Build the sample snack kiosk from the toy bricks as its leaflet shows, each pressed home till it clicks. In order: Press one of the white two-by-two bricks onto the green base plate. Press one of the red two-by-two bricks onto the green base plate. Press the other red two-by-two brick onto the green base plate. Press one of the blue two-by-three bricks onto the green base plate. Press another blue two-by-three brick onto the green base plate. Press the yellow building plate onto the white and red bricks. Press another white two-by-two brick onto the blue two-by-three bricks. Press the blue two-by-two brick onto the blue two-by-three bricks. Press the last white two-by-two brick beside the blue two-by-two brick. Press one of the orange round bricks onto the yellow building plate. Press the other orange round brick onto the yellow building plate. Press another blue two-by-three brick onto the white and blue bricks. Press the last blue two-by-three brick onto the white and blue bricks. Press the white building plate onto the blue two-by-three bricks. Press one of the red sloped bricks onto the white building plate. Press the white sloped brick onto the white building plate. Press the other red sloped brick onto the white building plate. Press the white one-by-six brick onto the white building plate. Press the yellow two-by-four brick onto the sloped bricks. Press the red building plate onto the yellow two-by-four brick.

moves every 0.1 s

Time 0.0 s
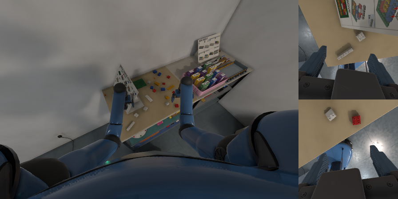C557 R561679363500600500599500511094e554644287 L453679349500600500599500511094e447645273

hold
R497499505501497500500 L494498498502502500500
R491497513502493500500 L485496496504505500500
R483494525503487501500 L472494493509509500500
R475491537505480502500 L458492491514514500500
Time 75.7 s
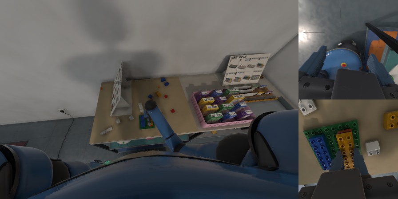C557 R501697328500600500600500510025e544651261 L384772242500600500507500600094e435652238

R500503500
R500502500
R500505500
R500508500499500499500
R500512500
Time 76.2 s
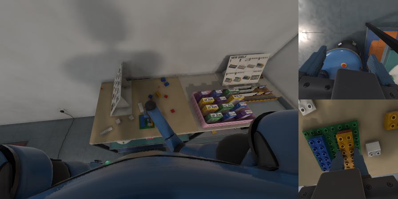C557 R501698328500600500600500510025e543651262 L384772242500600500507500600094e435652239

R500515500
R500518500498500500500
R500521500
R501519500498500499500
R501518500
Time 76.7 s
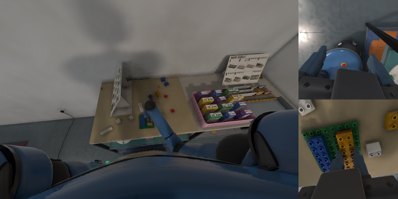C557 R501699329501600500600499510025e543651264 L384772243500600500507500600094e434652240

R501510500499500500500
R501503500500500501500
R500502500
R500501500
hold
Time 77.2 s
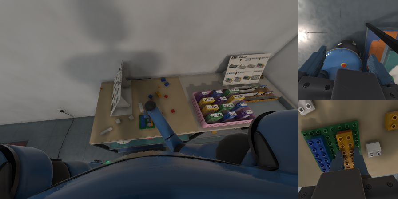C557 R501698328501600500600499510025e544651261 L384772241500600500507500600094e435652238

hold
R500501500501499500515
R500501500501499500514
hold
hold
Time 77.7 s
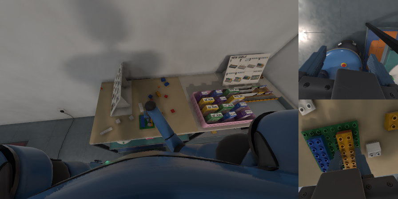C557 R501698328501600500599499510031e544651261 L384772242500600500507500600094e435652238

hold
hold
R500500500
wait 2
R497493500501498500516
R491485501503494500500
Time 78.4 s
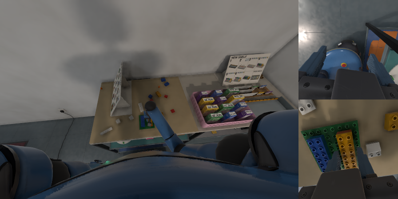C557 R501698328500600501599500512039e544651261 L384772242500600500507500600094e435652238

R477484504505490501500
R464487506505487501500
R457491506506486502500
R456494507507485503500
R456497507507484503500
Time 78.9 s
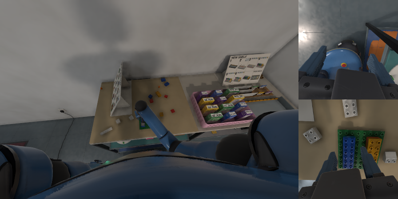C557 R482691331496599512594500535055e537649266 L384772241500600500507500600094e435652238

R457500507507484503500
R458504507506485504500
R461508506505487504500
R473512504504490504500
R486514502503493503500
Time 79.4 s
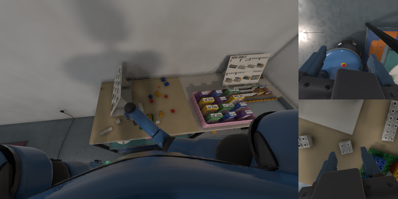C557 R462694334487597519582499557055e529647270 L384772242500600500507500600094e435652238

R496510501
R500503500501499501500
hold
hold
R500508501
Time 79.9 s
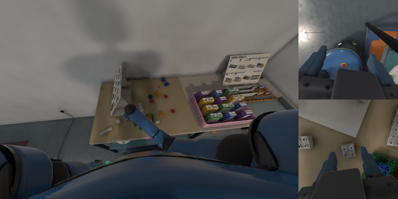C557 R460697334484597521580500561055e529647269 L384772242500600500507500600094e435652239

R500515501500499500500
R500516500
R500512500
R500507500
hold
